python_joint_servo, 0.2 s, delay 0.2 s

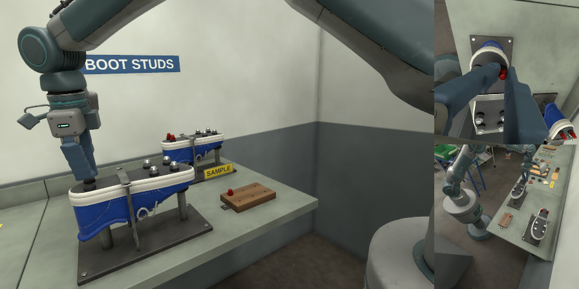R joints -32 42 68 -7 65 149, 630 341 192, 12 -6 -99, 90 -41 14, 13. Torso joints 135. Camera 88 420 353, 74 -63 -25, -66 -75 -7
arm.servo_j([-0.558, 0.739, 1.189, -0.127, 1.141, 2.605])
arm.gripper.move(0.013)
torso.move(0.135)

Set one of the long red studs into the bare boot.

arm.servo_j([-0.566, 0.757, 1.160, -0.149, 1.180, 2.854])
arm.gripper.move(0.010)
